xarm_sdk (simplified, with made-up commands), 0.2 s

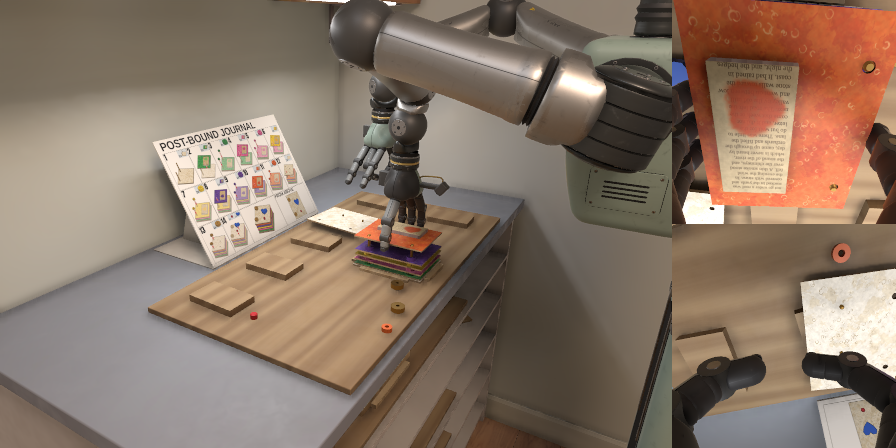R 600 -215 992, 0 0 -100, 18 98 0, 22, tips 0 -21 129, 23 102 129, 0 19 131, -23 103 129. L 452 -5 945, 2 1 -100, 2 100 1, 112, tips 0 66 145, 23 -63 147, 0 -63 147, -23 -63 147. Base. Camera 49 948 1373, 47 -80 -37, -86 -51 1
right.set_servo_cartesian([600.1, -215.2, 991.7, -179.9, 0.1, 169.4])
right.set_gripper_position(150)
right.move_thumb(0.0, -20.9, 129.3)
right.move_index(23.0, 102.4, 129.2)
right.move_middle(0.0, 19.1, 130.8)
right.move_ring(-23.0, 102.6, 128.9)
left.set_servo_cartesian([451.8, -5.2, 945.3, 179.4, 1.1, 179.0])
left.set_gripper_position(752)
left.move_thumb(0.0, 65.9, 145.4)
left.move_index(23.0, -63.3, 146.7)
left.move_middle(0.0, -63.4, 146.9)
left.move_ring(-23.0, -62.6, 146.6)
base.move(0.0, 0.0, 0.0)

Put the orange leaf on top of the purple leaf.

right.set_servo_cartesian([600.1, -215.1, 991.7, -179.9, 0.1, 169.4])
right.move_thumb(0.0, -20.7, 129.4)
right.move_index(23.0, 102.4, 129.3)
right.move_middle(0.0, 19.2, 130.7)
right.move_ring(-23.0, 101.9, 129.4)
left.set_servo_cartesian([451.6, -4.8, 944.5, 179.4, 1.1, 179.0])
left.set_gripper_position(652)
left.move_thumb(0.0, 62.3, 146.1)
left.move_index(23.0, -60.3, 147.7)
left.move_middle(0.0, -62.8, 147.1)
left.move_ring(-23.0, -60.5, 146.6)
base.move(-0.1, 0.0, 0.0)
